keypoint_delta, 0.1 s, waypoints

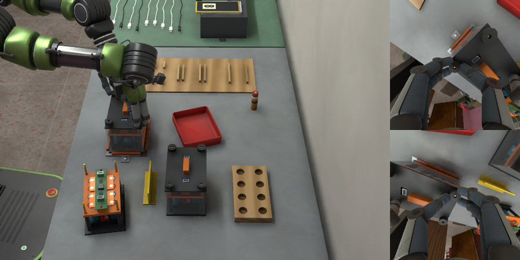R -157 883 975, 1 100 -1, 46 -1 -89, 12, tips 0 -17 144, 12 13 147, -12 11 146. L -227 886 1096, -1 100 1, 60 1 -80, 12, tips 0 17 145, 12 -12 146, -12 -13 146. Base. Camera 1004, 0 69 73, 100 0 0

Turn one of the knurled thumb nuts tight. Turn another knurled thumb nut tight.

R500499501503499489495499512t500514493i500485493m500489495 L499499499496500509508501487t500480490i500515493m500515493 B500500500
